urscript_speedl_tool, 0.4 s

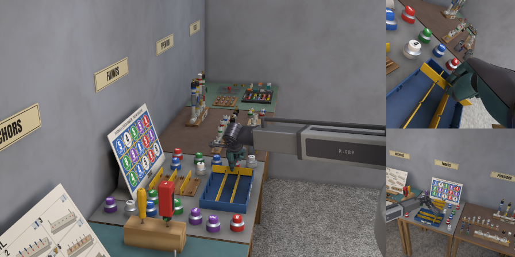R 156 769 1517, 3 100 2, 16 -3 99, 0, tips 15 41 122, 24 55 121, 6 54 123, -8 28 65, -17 31 57. Base. Camera 1639, 0 36 93, 100 1 0

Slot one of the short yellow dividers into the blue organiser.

speedl(in_tool([0.001, -0.001, 0.005, 0.00, 0.00, 0.00]), a=5)
rq_move(255)
set_thumb([0.000, -0.003, 0.002])
set_index([0.000, 0.000, 0.000])
set_middle([0.000, 0.000, 0.000])
set_ring([0.000, 0.000, 0.000])
set_little([0.000, 0.000, 0.000])
set_base([0.000, 0.000, 0.000])
